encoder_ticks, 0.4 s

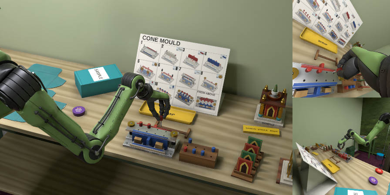R joints 24 16 103 -90 -2, 579 -300 136, 0 -27 -96, 100 -9 2, 7, tips 15 36 124, 24 58 125, 6 59 124, -10 41 60. Torso joints 719. Base. Camera -489 -1147 1180, 62 54 -57, 66 -75 1
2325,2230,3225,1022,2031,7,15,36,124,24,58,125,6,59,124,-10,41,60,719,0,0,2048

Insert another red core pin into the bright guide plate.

2310,2214,3238,1027,2018,0,15,40,123,23,56,125,6,57,124,-10,41,61,719,0,0,2048
